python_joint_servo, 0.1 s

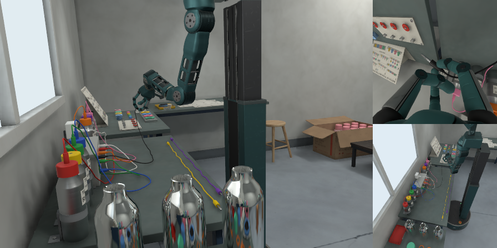R joints 62 15 102 -29 -66 -104, 314 -481 206, 43 -43 -79, 59 80 -11, 21, tips 0 29 106, 11 7 151, -12 7 151. Torso joints 763. Base. Camera 497 1277 447, -25 -95 -20, -96 26 -5
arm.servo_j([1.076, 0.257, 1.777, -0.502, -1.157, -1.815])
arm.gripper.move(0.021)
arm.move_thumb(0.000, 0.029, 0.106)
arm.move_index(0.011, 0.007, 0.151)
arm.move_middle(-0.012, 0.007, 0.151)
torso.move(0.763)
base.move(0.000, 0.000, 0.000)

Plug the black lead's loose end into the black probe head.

arm.servo_j([1.068, 0.372, 1.775, -0.358, -1.347, -1.607])
arm.gripper.move(0.006)
arm.move_index(-0.005, -0.002, 0.139)
arm.move_middle(0.004, -0.001, 0.142)
